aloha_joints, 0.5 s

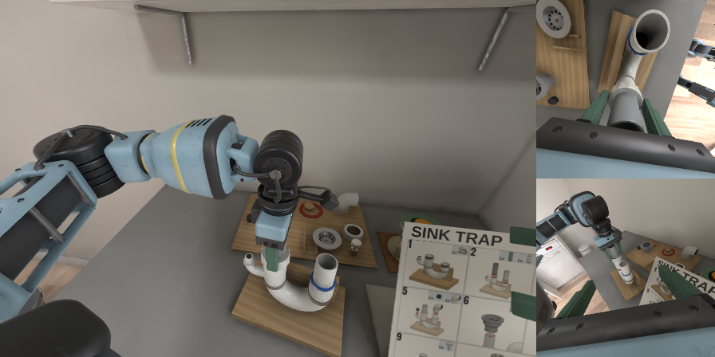R joints 71 48 -19 125 -78 69 -12, 442 -139 341, 23 89 -40, 96 -27 -4, 110. L joints 119 40 -88 112 -85 93 -7, 455 158 185, 0 0 -100, -98 -19 0, 58. Torso joints 421. Base. Camera 185 40 550, 75 38 -55, 45 -89 0
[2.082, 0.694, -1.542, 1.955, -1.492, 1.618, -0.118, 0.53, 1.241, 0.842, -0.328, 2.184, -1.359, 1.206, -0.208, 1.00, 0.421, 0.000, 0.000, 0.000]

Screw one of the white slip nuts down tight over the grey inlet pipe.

[2.062, 0.690, -1.522, 1.949, -1.502, 1.639, -1.239, 0.43, 1.241, 0.842, -0.329, 2.183, -1.359, 1.206, -0.209, 1.00, 0.421, 0.000, 0.000, 0.000]
